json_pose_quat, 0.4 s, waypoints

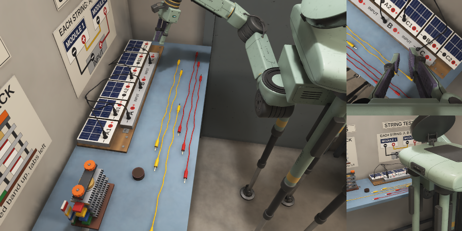R 679 -310 190, 31 22 -93, 59 -81 1, 20. Camera 499 699 806, 8 -67 -74, -99 -12 -1
{"arm": {"position": [0.679, -0.310, 0.190], "rotation": [0.057, -0.932, -0.306, -0.185], "gripper": 0.020}}

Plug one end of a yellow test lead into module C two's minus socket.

{"arm": {"position": [0.623, -0.377, 0.155], "rotation": [0.038, -0.841, -0.537, -0.061]}}
